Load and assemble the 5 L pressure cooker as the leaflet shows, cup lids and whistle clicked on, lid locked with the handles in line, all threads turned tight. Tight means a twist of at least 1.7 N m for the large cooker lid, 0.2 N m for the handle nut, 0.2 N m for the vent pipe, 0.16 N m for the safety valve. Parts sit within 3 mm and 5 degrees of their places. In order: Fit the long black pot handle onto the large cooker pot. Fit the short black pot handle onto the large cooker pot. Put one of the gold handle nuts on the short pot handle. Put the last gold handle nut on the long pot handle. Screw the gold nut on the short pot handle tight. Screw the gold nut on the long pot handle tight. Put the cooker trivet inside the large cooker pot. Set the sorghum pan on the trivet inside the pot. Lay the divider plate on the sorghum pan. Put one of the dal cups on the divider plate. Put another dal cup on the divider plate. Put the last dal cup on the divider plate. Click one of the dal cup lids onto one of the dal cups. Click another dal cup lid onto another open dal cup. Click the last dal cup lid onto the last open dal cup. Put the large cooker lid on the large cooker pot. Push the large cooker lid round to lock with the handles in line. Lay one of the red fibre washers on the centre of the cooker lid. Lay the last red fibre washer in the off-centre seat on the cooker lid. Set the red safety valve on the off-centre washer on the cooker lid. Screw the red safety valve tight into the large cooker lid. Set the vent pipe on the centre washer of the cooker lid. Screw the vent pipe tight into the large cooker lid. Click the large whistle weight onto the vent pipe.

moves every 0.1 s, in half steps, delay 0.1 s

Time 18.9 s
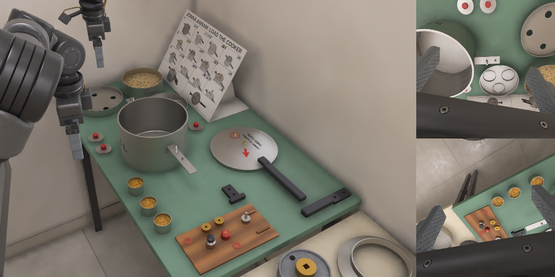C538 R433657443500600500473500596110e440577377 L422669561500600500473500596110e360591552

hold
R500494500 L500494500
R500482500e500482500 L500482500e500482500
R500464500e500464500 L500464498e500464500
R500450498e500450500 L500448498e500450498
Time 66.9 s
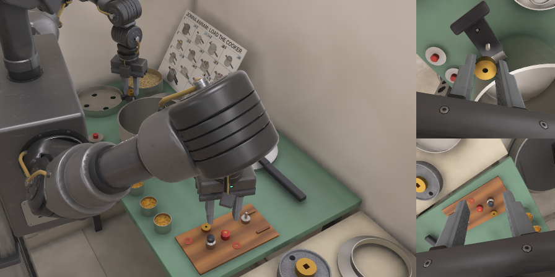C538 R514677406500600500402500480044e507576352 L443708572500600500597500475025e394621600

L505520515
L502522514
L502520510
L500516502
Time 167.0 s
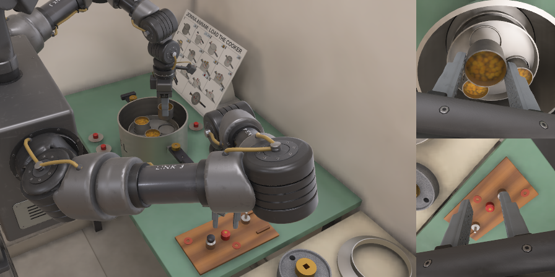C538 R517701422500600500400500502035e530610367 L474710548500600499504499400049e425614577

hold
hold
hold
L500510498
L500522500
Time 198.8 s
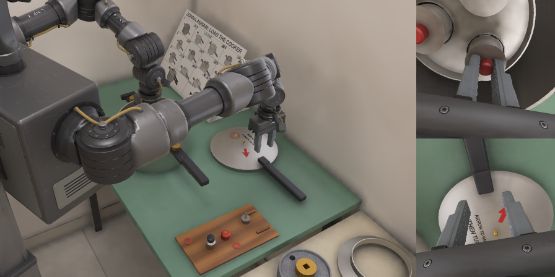C538 R554728526500600501416501445042e530635473 L465718530500600501573500432016e420622562

L500500500500500500512
hold
hold
hold
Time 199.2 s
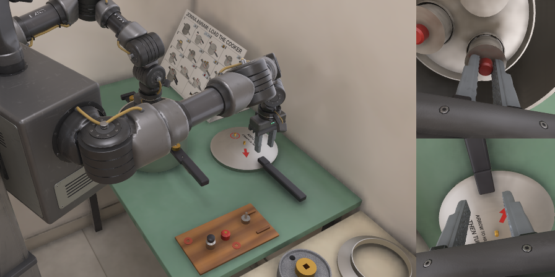C538 R554728526500600500416500445042e530635473 L465718531500600500573500432025e420622562

hold
hold
R502516498 L500486500
R501532496498502500500 L498470500
R503550493 L487448508e481454505
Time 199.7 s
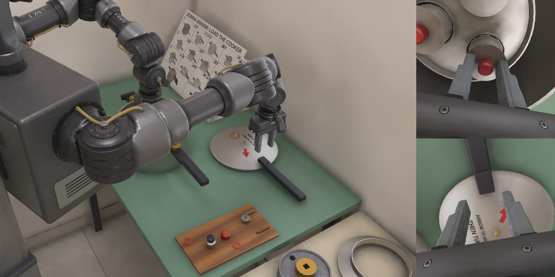C538 R554730526500600500416500445042e530637474 L465717530500600500573500432028e420620562

R501558494500502500500 L471436519
R501554496 L440434540
R500540498500502500460 L413446561
R498522500500500500460 L393462575498500502500
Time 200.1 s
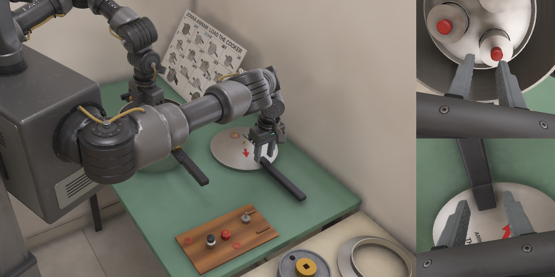C538 R555739525500600500416500446042e529643475 L460706534501600501573500432028e413612566

R498508502500500500460 L386476580
R500500500500500500466 L386486580e373486551
R500500500 L385492578e369490544
L389496577e368500536
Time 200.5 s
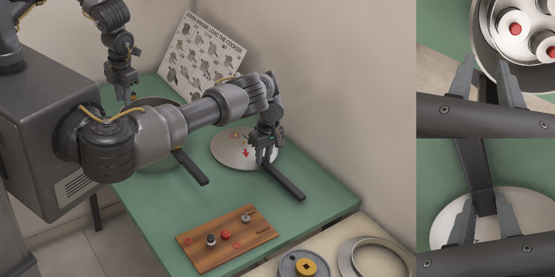C538 R555742525500600500416500447026e528646475 L438701549500600500573500432028e389608577

L387500577e367506528
L396504572e375510519
L412504559e394508509
L438504543
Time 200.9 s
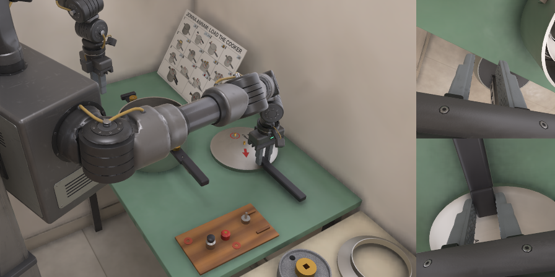C538 R555742525500600500415500447025e527646475 L415701566500600500573500432028e359609584

L462502527
L482502513
L495500505
hold
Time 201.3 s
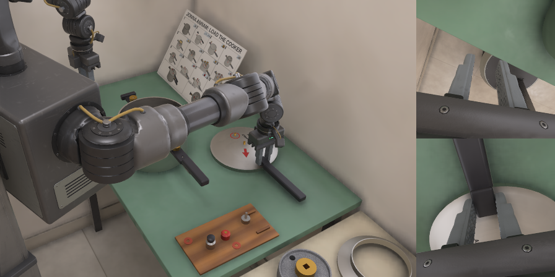C538 R555742525500600500415500447025e527646475 L407701571500600500573500432028e353610584

hold
R500488500
R500472500 L500500500
R500440500502496500500
R496414501502490500500
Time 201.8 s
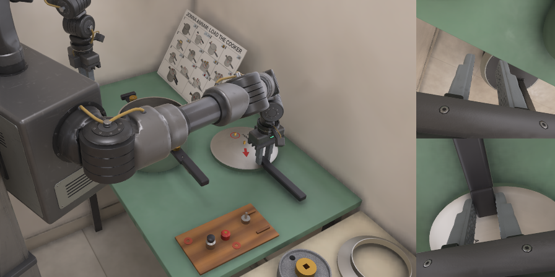C538 R555739525500600499415499447025e529642475 L408701571499600500573500432028e353610584

R490392500502486500500
R484386501500486502500
R478388502500486502500e507416483
R470392503500486502500e503420483
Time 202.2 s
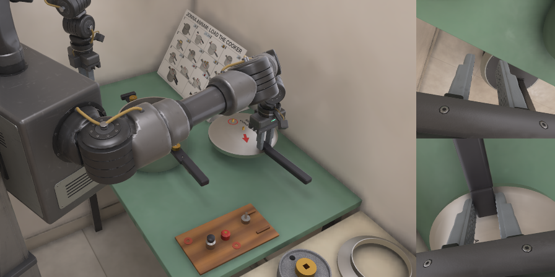C538 R553720525500600499421500439025e531627471 L408701571500600500573500432028e353610584

R460396503502486502500e501420482
R448402505502484502500
R436410505500484500500
R426416506500484500500
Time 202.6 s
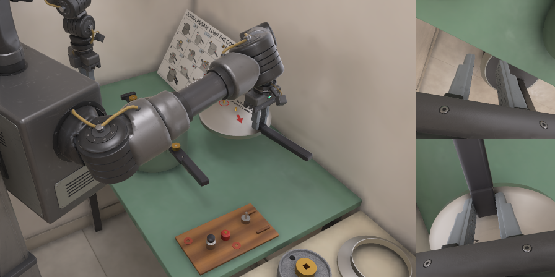C538 R545701526500600499428500431025e531613468 L408701571499600500573500432028e353610584

R416430506500486502500e483440493
R408442507502486502500e477440498
R398454507500484502500e474452504
R395466505500484502500e475468510
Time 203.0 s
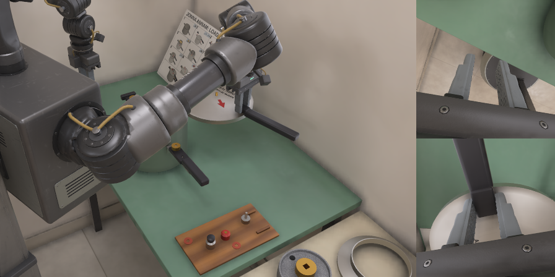C538 R531690527501600499434500425025e528604468 L408701571499600500573500432028e353610584

R391480506500484502500e476482516
R392494508500484502500e475490520
R394504507500484502500e474498527
R394514507500484502500e471504531
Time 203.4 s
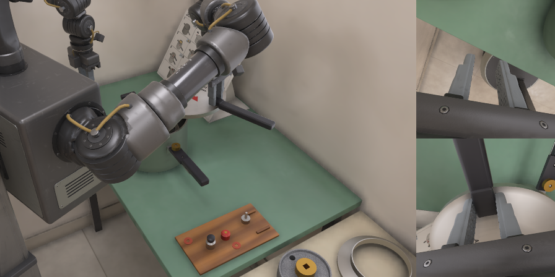C538 R511686529501600499442500419025e523600471 L408701571500600500573500432028e353610584

R400522506502486502500e471510533
R412530505500486502500e473518533
R439528502500490502500e482520525
R464524502500492502500e490516516
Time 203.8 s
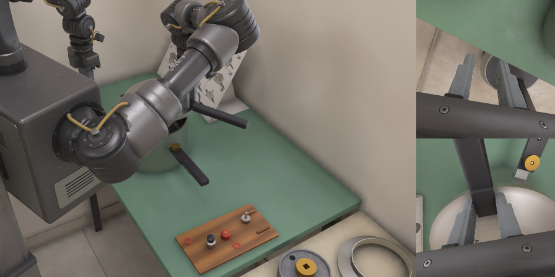C538 R492690530501600499450500413025e517602478 L407701571500600500573500432028e353610584

R486512500e497508507
Re500502502
R500496498
hold
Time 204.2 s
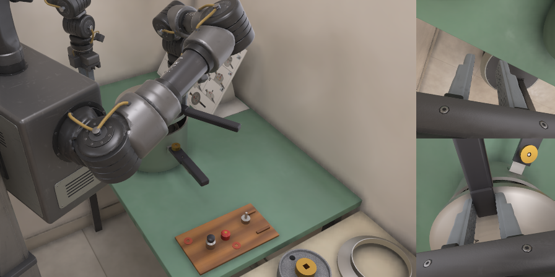C538 R487694530501600499453500412025e515604480 L408701571500600500573500432028e353610584

hold
R498504500
R498516500
R498532500502500502500
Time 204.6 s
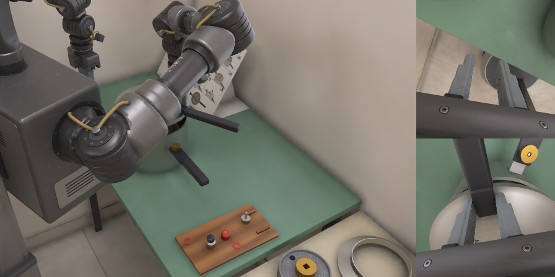C538 R487696530501600499453500412025e515605481 L408701571500600500573500432028e353610584

R500538500
R500534498
R498522500
R498516498
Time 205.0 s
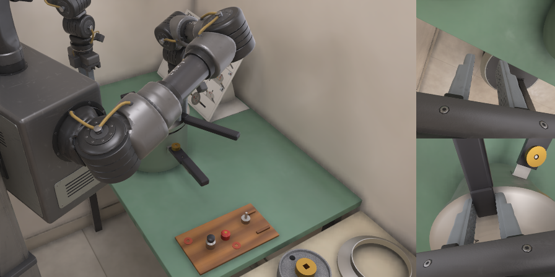C538 R487703531501600500453500412025e516609482 L408701571500600500573500432028e353610584

R498510498
R500506498500500502500
hold
hold
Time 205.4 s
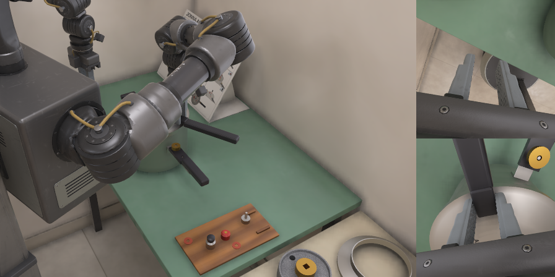C538 R487705531500600500453500412025e516612483 L408701571500600500573500432028e353610584

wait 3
R498494500
hold
R498494498
hold
hold
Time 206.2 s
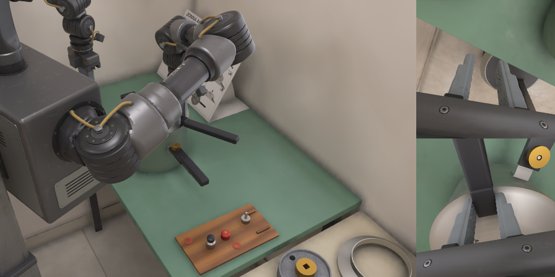C538 R487705530500600500453500412025e516612483 L408701571500600500573500432028e353610584

hold
R500502500
R500508500
hold
hold
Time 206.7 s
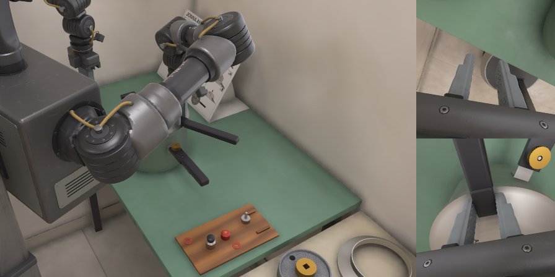C538 R487707530500600499453499412026e516613483 L408701571500600500573500432028e353610584

R498496500
R498496500502500502500
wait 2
R498496498502502502500
R497496496502506502500
R494496491502510502500
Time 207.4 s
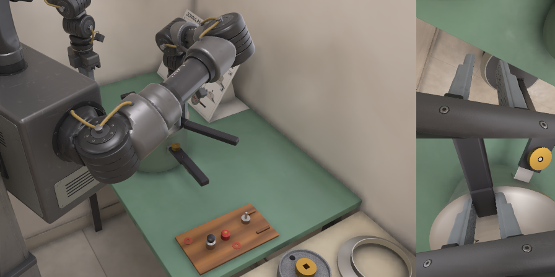C538 R487707530500600500452500412025e516613483 L408701571500600500573500432028e353610584

R492496489502514502500
R492496487502518502500
R489496486502518502500
R489496486502518502500e500496498
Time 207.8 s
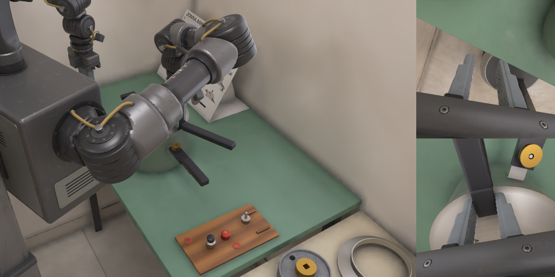C538 R485707528500600500445500417025e517614482 L408701571500600500573500432028e353610584

R490496487502516502500
R492496489500514502500
R493496493500510502500
hold
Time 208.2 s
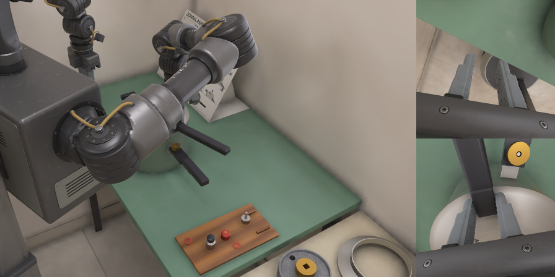C538 R484707526500600500437500422025e518613481 L408701571500600500573500432028e353610584

hold
hold
R498500498500502500518
hold
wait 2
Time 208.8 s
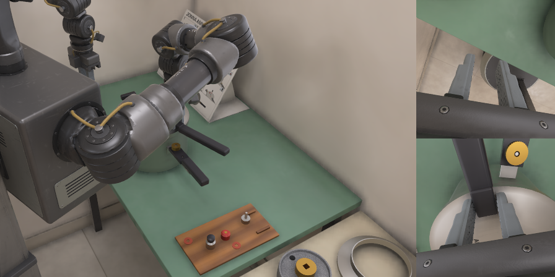C538 R484707526500600500436500423042e518613481 L408701571500600500573500432028e353610584

hold
hold
hold
hold
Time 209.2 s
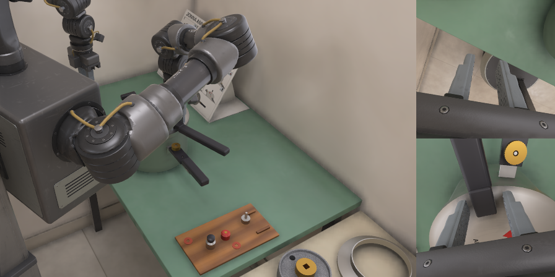C538 R484707526500600500436500423043e518613481 L408701571500600500573500432028e353610584

R500486498
R501472496500502500500
R509452482500512500500
R520446464500526500500
